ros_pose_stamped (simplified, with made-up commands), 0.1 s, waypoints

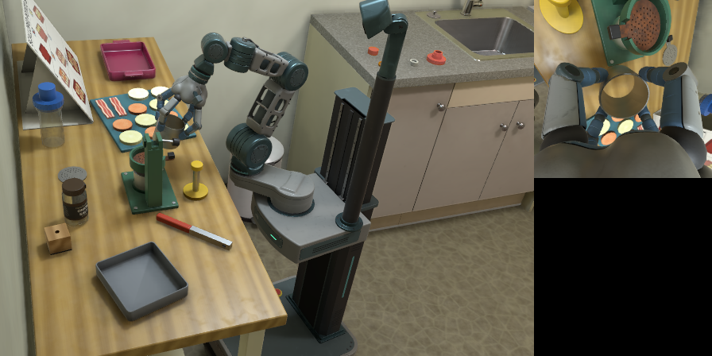R 421 -152 1210, 46 -3 -89, 39 -89 23, 74, tips 0 -45 156, 47 0 157, 0 47 157, -48 0 157. Base. Camera 1007 1230 2173, -45 -66 -60, -86 49 11
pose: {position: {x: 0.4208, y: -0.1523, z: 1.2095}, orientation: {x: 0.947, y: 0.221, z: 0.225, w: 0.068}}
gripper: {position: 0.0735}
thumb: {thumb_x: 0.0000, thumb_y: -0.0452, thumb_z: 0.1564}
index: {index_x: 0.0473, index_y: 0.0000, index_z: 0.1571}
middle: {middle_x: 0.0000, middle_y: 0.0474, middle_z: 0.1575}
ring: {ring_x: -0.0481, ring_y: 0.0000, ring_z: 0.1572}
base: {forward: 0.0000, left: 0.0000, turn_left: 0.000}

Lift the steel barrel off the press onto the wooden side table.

pose: {position: {x: 0.4062, y: -0.1601, z: 1.1811}, orientation: {x: 0.961, y: 0.204, z: 0.183, w: 0.046}}
gripper: {position: 0.0593}
thumb: {thumb_x: 0.0000, thumb_y: -0.0215, thumb_z: 0.1484}
index: {index_x: 0.0103, index_y: 0.0010, index_z: 0.1431}
middle: {middle_x: -0.0020, middle_y: 0.0074, middle_z: 0.1415}
ring: {ring_x: -0.0091, ring_y: 0.0010, ring_z: 0.1422}
base: {forward: -0.0001, left: 0.0000, turn_left: 0.000}
